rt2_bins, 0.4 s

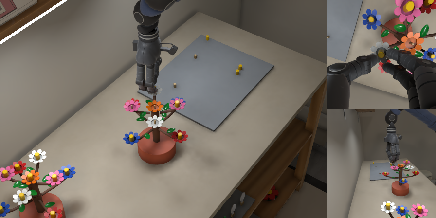R 830 2 238, -1 2 -100, -6 100 2, 12, tips 0 -18 177, 15 19 179, -15 14 177. Base. Camera 306 1153 1390, 27 -65 -71, -93 -36 -3

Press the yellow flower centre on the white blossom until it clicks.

0 128 130 134 128 128 128 232 128 128 128 128 126 127 128 129 129 128 128 128
